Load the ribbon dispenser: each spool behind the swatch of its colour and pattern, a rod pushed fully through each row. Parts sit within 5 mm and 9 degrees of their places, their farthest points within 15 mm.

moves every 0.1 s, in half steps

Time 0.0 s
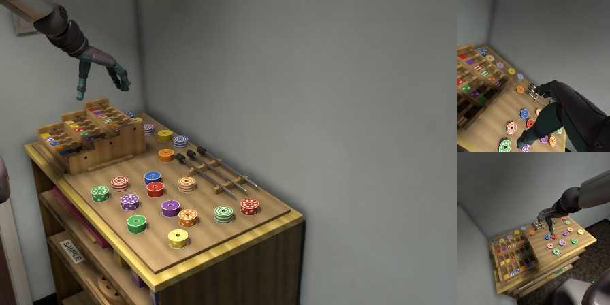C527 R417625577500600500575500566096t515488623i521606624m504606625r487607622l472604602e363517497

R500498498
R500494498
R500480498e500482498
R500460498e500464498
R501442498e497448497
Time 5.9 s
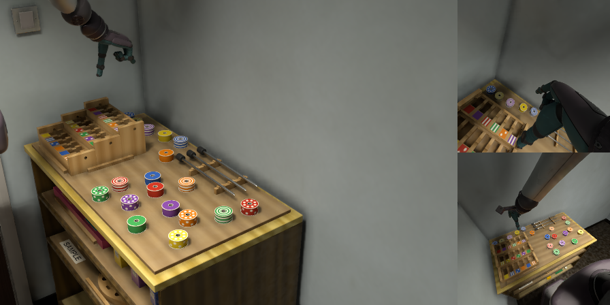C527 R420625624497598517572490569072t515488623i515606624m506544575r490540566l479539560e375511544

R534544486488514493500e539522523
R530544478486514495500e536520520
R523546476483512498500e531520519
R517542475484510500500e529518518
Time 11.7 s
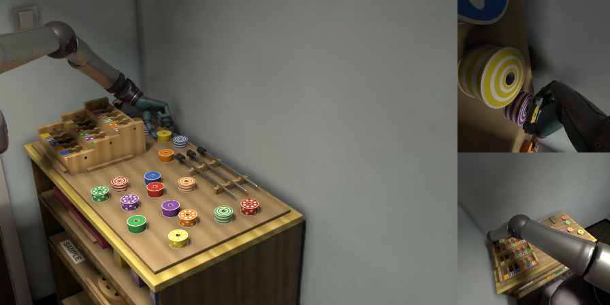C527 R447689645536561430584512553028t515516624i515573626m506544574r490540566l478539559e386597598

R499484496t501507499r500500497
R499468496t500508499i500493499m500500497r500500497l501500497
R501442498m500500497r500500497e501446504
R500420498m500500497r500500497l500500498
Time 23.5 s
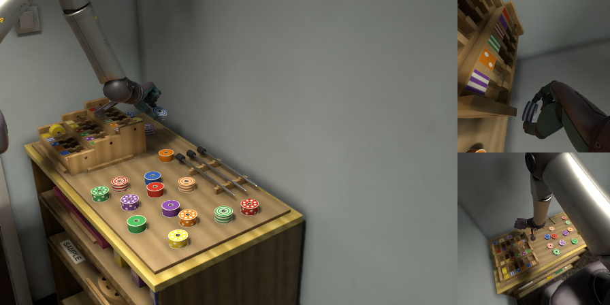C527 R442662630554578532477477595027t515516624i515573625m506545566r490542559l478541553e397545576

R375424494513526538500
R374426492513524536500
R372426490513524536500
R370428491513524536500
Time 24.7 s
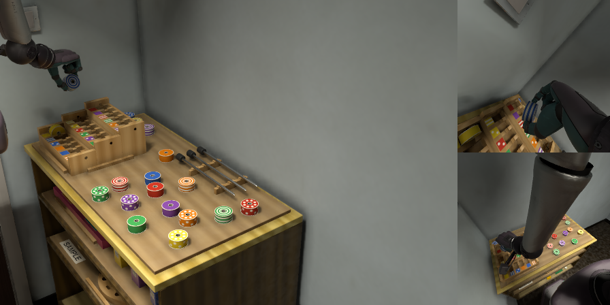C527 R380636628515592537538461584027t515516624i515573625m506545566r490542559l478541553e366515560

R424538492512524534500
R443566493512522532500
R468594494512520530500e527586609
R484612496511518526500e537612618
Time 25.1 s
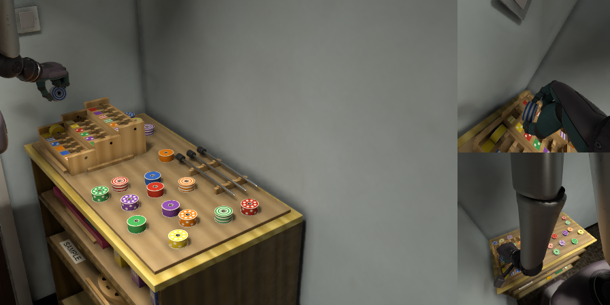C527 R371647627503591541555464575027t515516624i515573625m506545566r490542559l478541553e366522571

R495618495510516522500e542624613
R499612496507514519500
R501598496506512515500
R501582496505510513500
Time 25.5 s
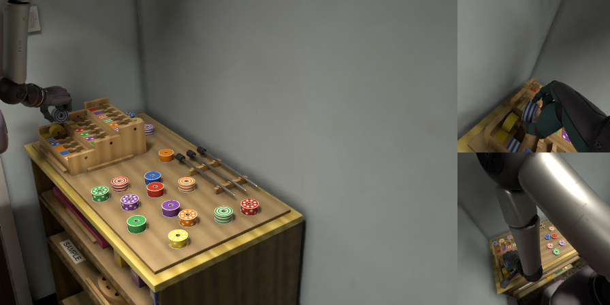C527 R370665627497589545564467570027t515516624i515573625m506545566r490542559l478541553e373541587

R499562494504506509500
R499546494
R499526496
R501514498
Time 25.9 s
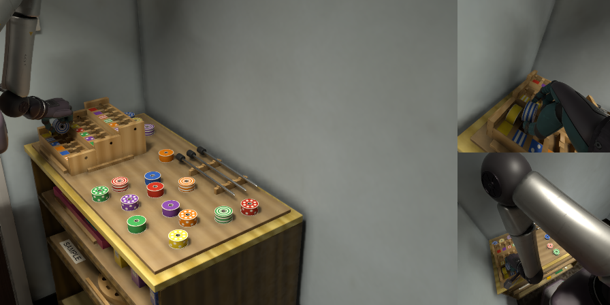C527 R370672627495589546566468568027t515516624i515573625m506545566r490542559l478541553e376551593

hold
R502500500
hold
hold
R500506498500502498500
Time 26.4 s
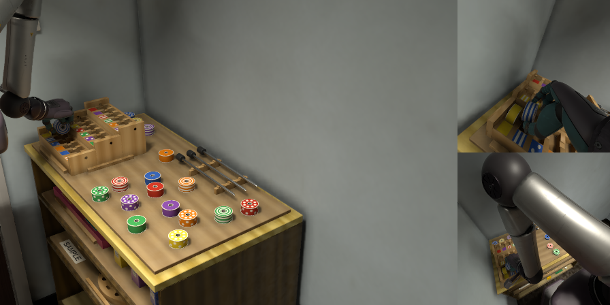C527 R371672627495589546566468568027t515516624i515573625m506545566r490542559l478541553e376552593

R499514496
R498516500498502499500
R497514503500502500500
R498512500505502503500
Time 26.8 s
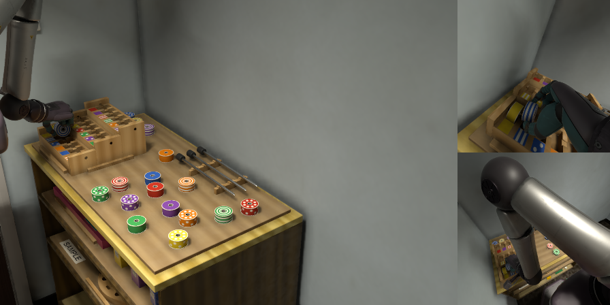C527 R370675628496589546567468567027t515516624i515573625m506545566r490542559l478541553e375554594

R502516493513500509500
R507516488523500517500
R509516485530500521500
R507512486525500519500
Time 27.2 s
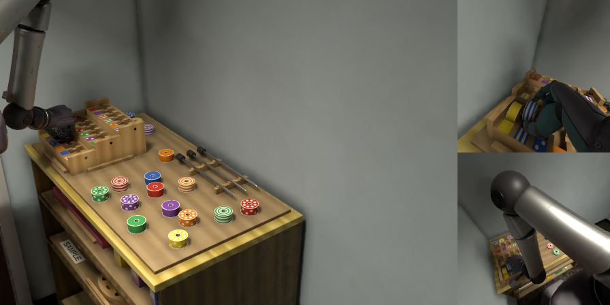C527 R371676627490582556570466563027t516518624i516575626m506545566r490542559l478541553e380561595

Rt499504500
R502508493506500507500
hold
hold
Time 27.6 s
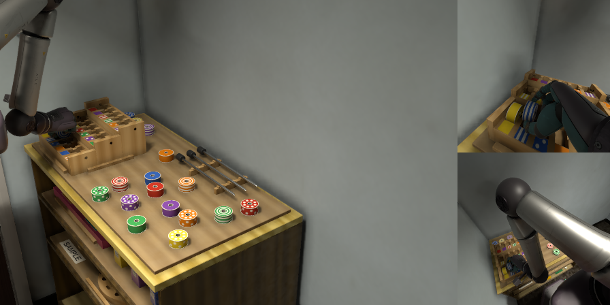C527 R371676626487578561571465561027t515518624i517575626m506545566r490542559l478541553e383565596

hold
Rt501503500i499493499
R501504496t500501500i499498500
R501502496t500499500i500501500
Rt500497500i500503500
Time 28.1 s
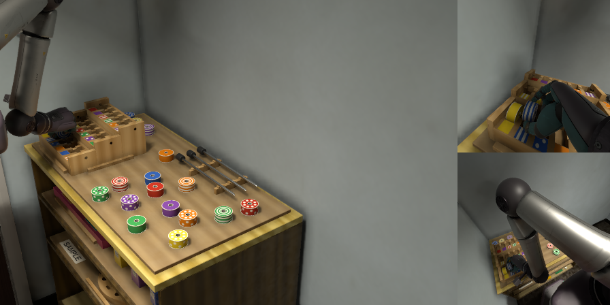C527 R371676626487579560571465561028t515517624i517576626m506545566r490542559l478541553e383565596

R501500498t500495500i500505500
R500496498t500490500i498512500m500499504r500500502l500499502
R500480498t500488500i498511499m500499505l501498503
R497464497t500488500i499505500m500500506
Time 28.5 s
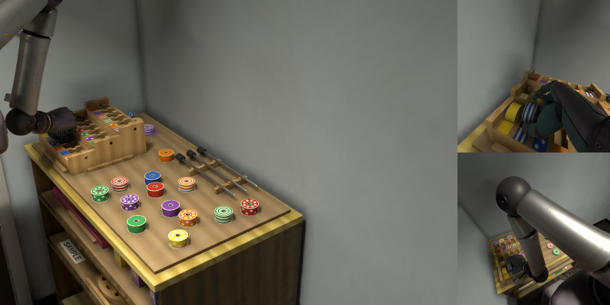C527 R372676626486579560571466561038t515512624i516587626m506544569r490542560l478540555e383564595

R497440497t500489500i499500500m500500504r500500502l501499503
R502424501t500499500m500500503l500500502
R514426517495496497500t500503500r500500502l500500502
R530438538488490495500t500505500m500500501r500500502
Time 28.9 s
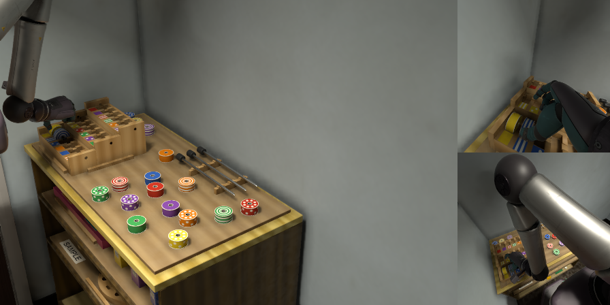C527 R372666627486579559571466562046t515504624i515587626m506544574r490542563l479539558e382552590

R552454568481482490500l500500502
R570466592474476486500r500499502
R583474609469474483500
R588480616467472481500
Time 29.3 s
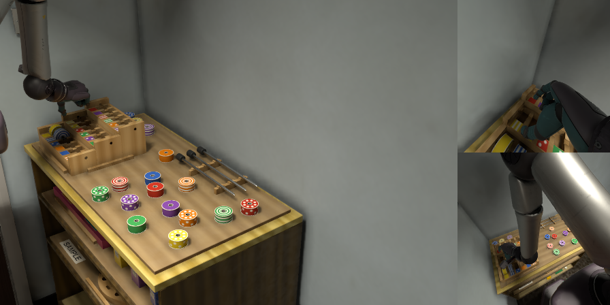C527 R381660640486587547561470573043t515507624i515587626m506544574r490541565l478539560e381539582

R591488620467470481500r500499501
R591494620467470481500
R591500620466470480500
R591506620464470480500
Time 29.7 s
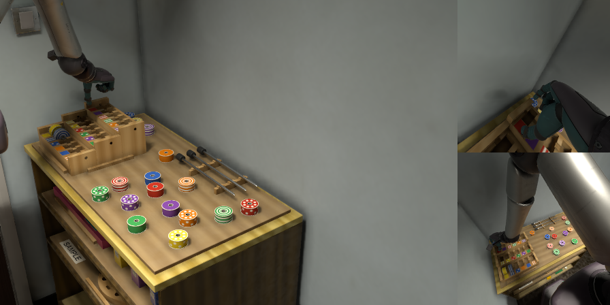C527 R394660656488594531547478585043t515507624i515587626m506544574r490540566l478539560e383538580

R586518615466472480500
R582530607469474481500
R568550584473478484500
R553566563478482487500
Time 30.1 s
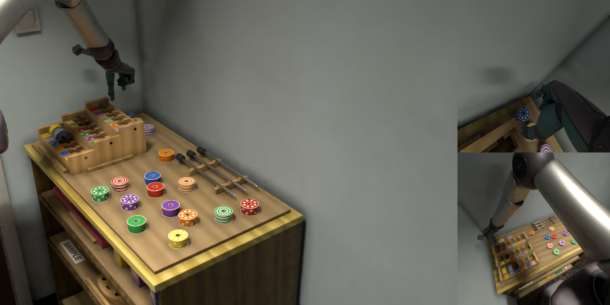C527 R409665676496600509529493595043t515507624i515587626m506544574r490540566l478539560e393552584

R532580537484486492500
R515584519490490494500
R505574505495494495500
R501556498
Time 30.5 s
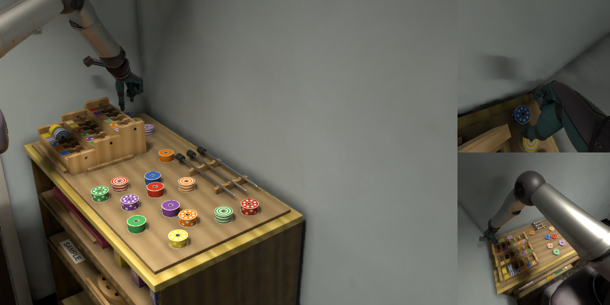C527 R413676681499600501523499597043t515507624i515587626m506544574r490540566l478539560e397567588

R500534498500498498500
hold
hold
hold
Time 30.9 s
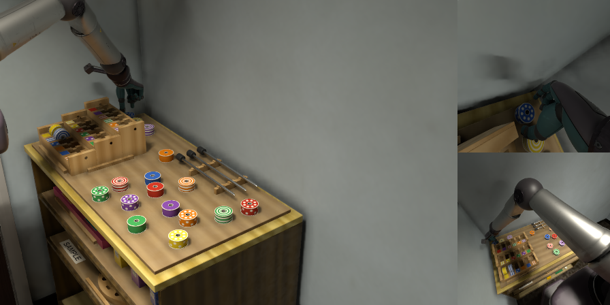C527 R413682681500600500522500598043t515507624i515587626m506544574r490540566l478539560e397570589

hold
R498516499t500504500i500497500
R497534497
R497540497t500504500i500496500
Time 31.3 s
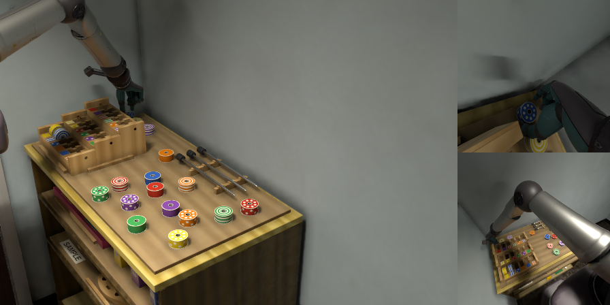C527 R413685681500600500522500598039t515510624i515584626m506544574r490540566l478539560e397572590

R499532496t500504500i500496500
R500518498t500504500i500496500
Ri500496500
Rt500503500i500495500
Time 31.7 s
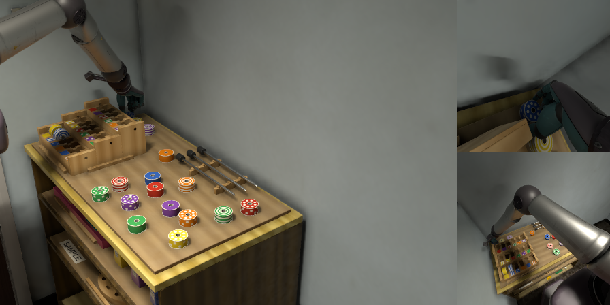C527 R413689681500600500522500598032t515514624i515579626m506544574r490540566l478539560e397575590

Rt500503500i500495500
Rt500504500i500494500
Rt500504500i500494500
Rt500501500i500497500
R499496496t501506499i501494498m500500498r500500498l501501498
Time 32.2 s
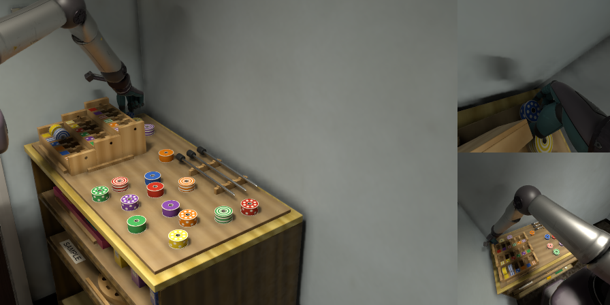C527 R413689681500600500522500598028t515516625i515575626m506544574r490540566l478539560e397575591

R499486496m500500497r500500497l501500497
R499470496t501508499i501493499m500500497r500500497l501500497
R500444498t500508499m500500497r500500497l500500497
R501422498t500507499m500500497r500500497
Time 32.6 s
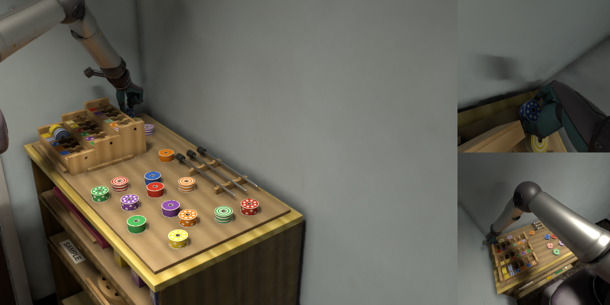C527 R413684681500600501522499598027t515517624i515574625m506544570r490540562l479539556e397572590

R499410496m500500497l500501498
R502406491
R505412472m500500497r500501498l500501498
R511420446498498500500
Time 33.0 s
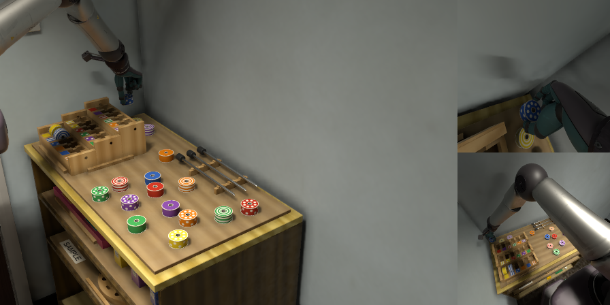C527 R413671680500600501522499598027t515517624i515574626m506544567r490540560l479540554e397561586

R518432413
R524442387
R528452370500496500500
R530462361
